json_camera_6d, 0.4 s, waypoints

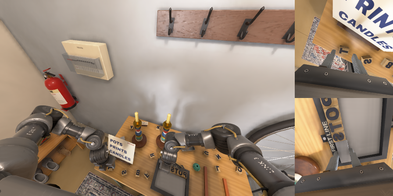R 119 460 673, 0 76 65, -34 61 -71, 33. L -250 448 658, 0 76 65, 100 3 -4, 52. Base. Camera 822, 0 -76 -65
{"right": {"position": [0.119, 0.460, 0.673], "rotation": [0.940, 0.219, -0.262, -0.341, 0.613, -0.713], "gripper": 0.033}, "left": {"position": [-0.250, 0.448, 0.658], "rotation": [0.050, -0.649, 0.759, 0.999, 0.029, -0.041], "gripper": 0.052}, "base": [0.000, 0.000, 0.000]}

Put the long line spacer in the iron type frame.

{"right": {"position": [0.122, 0.461, 0.678], "rotation": [0.940, 0.220, -0.262, -0.342, 0.612, -0.713], "gripper": 0.023}, "left": {"position": [-0.250, 0.448, 0.658], "rotation": [0.050, -0.649, 0.759, 0.999, 0.029, -0.041], "gripper": 0.052}, "base": [0.000, 0.000, 0.000]}
